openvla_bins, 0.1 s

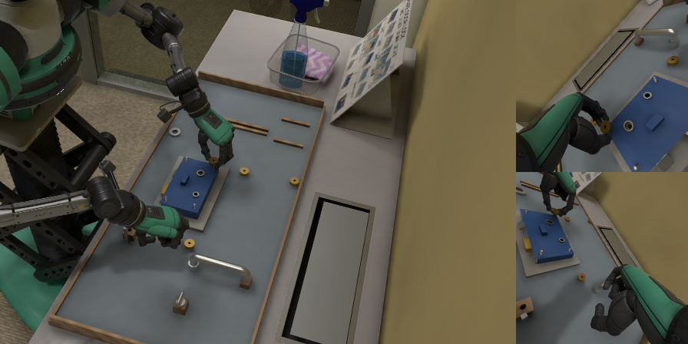R -205 150 1186, -7 69 72, 94 -19 28, 17, tips 17 25 106, 17 69 108, 6 43 74, -10 40 66, -22 39 59. L -112 -32 1413, -7 68 73, -87 -41 29, 16, tips 15 -28 124, 24 -61 125, 7 -58 125, -10 -42 56, -22 -41 51. Base. Camera 1838, 8 -69 -72

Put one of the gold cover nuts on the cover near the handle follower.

128 128 128 128 128 128 45 128 128 128 128 128 128 128 128 128 128 128 128 128 128 128 128 129 129 128 128 128 2 128 128 128 128 128 128 128 128 128 128 128 128 128 128 128 128 128 128
